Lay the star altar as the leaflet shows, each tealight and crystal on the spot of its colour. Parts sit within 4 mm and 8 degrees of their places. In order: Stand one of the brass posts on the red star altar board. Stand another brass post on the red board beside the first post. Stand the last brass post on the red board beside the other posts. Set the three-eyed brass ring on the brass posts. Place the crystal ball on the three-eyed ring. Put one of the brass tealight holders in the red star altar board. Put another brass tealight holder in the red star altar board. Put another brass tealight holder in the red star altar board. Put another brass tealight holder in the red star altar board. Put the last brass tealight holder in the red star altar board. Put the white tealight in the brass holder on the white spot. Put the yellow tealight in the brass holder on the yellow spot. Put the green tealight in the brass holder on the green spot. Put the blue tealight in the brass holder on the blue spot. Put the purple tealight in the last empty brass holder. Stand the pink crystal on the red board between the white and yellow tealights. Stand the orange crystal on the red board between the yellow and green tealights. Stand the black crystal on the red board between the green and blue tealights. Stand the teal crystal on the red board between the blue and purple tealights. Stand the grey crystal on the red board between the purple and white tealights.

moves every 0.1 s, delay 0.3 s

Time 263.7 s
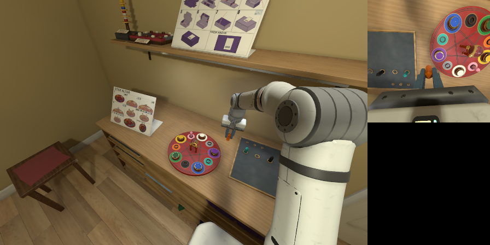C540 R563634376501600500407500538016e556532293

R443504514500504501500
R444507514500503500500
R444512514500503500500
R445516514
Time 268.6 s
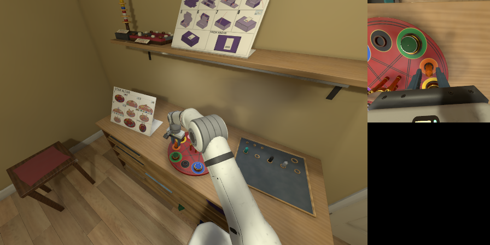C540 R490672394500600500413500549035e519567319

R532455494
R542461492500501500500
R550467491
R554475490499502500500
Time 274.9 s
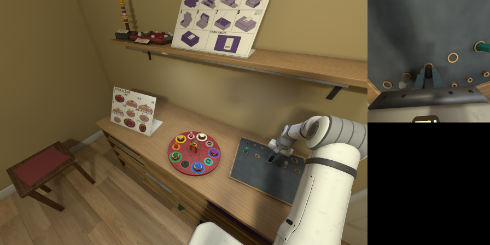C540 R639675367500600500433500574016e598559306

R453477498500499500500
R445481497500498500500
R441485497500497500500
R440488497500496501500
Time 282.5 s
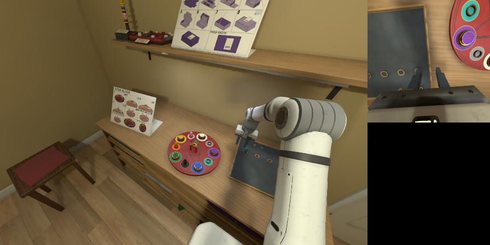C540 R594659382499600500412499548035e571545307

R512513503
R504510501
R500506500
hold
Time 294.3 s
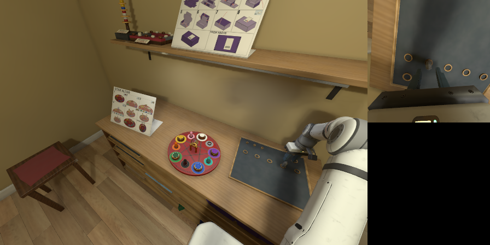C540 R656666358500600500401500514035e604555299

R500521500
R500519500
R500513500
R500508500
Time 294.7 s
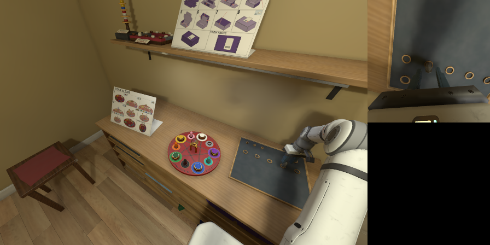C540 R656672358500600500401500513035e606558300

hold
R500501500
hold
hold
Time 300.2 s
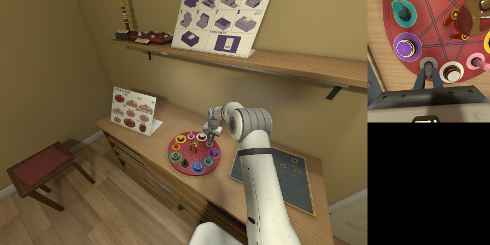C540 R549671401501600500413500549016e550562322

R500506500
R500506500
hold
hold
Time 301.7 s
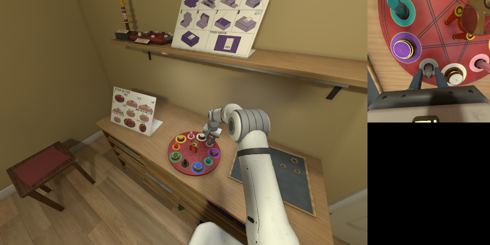C540 R549675401501600500413500549036e550564323

R500497500
R500494500
R500485499
R500476499
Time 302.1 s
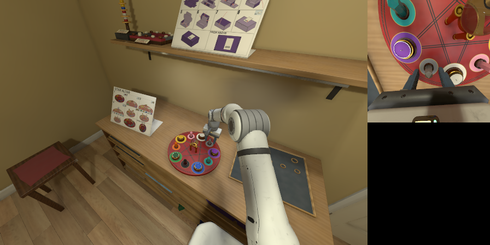C540 R549674401501600500413500549049e550564323

R500465499
R500457498
R500452491
R500451482
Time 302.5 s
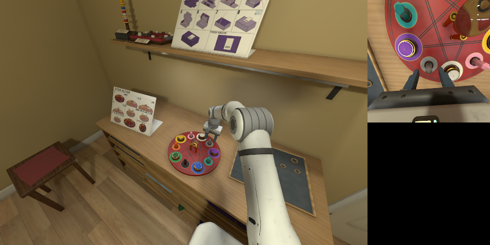C540 R549668401501600500413500549049e550561322

R501456471
R501462463
R501473460
R501481460
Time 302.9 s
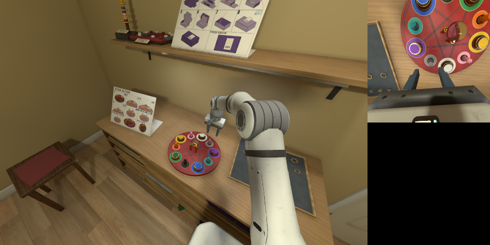C540 R549649397501600501413500549049e550550314

R501490466
R501494472
R500498480
R500499487
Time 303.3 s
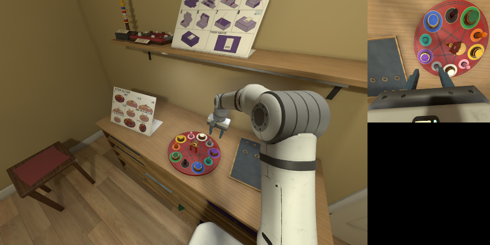C540 R549638381501600501413500549049e551537300

R500500494
hold
hold
hold
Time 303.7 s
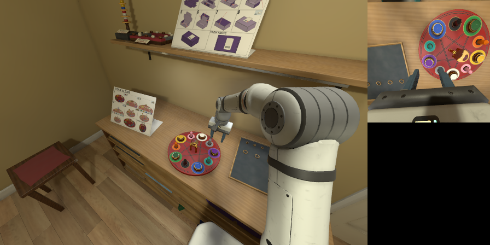C540 R549637374501600500413500549049e551532293

hold
hold
hold
hold
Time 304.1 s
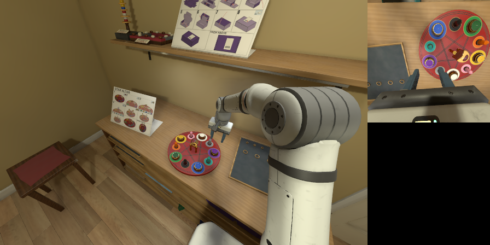C540 R549638374501600500413500549049e551531293

hold
hold
hold
hold
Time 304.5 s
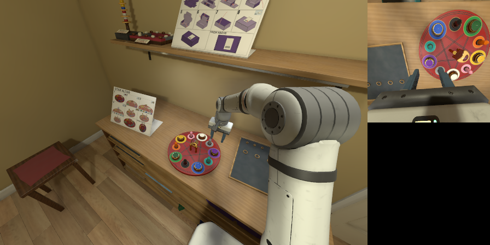C540 R549638374501600500413500549049e551531293

done
